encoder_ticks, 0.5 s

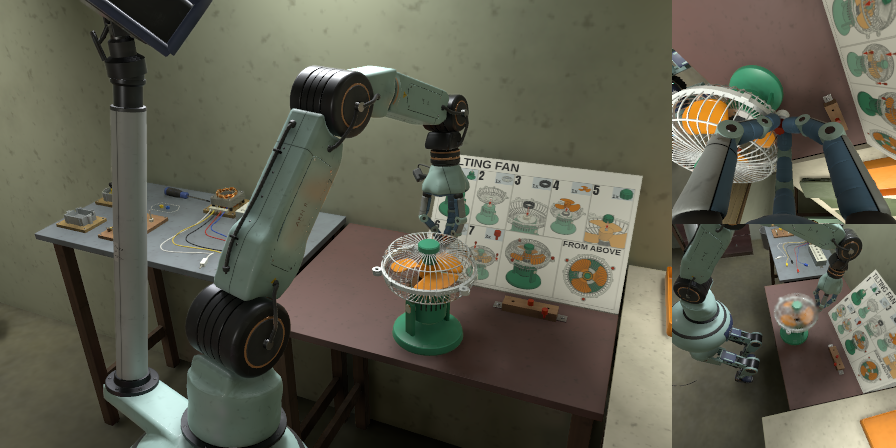R joints 0 22 80 -8 75 50, 499 -37 183, -14 -14 -98, 67 -74 1, 6, tips 0 -14 146, 6 3 143, -11 7 146. Torso joints 130. Base. Camera -505 -633 797, 66 60 -45, 65 -76 -5
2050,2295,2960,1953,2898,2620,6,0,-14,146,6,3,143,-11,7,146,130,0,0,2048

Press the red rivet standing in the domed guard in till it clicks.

2048,2301,2951,1949,2908,2621,0,0,-3,140,-1,-1,138,-1,-5,138,130,0,0,2048
